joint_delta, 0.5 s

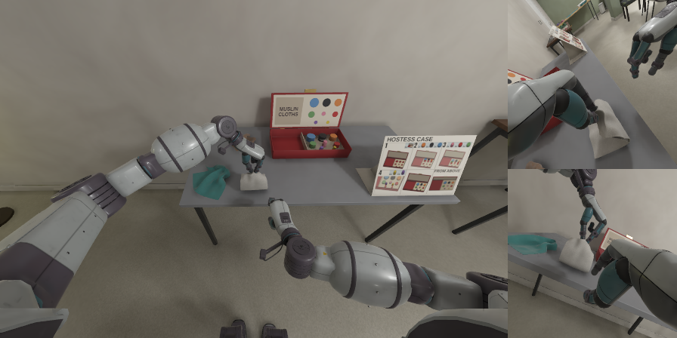R joints 32 50 -76 131 -36 -69 94, 473 -71 79, 51 17 -85, 86 0 51, 24, tips 21 27 153, 22 89 154, 8 54 93. L joints 65 32 -64 91 85 -67 -43, 656 1 142, 0 0 -100, -1 100 0, 0, tips 21 -46 154, 26 -67 156, 9 -56 79. Torso joints 554. Base. Head 0 48. Camera 126 0 733, 67 0 -74, 0 -100 0

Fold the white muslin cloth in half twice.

R500500500500500500500501t500500500i500500500m500500500 L497504500512497501507500t502486496i502514495m500500500 B500500500 E500500
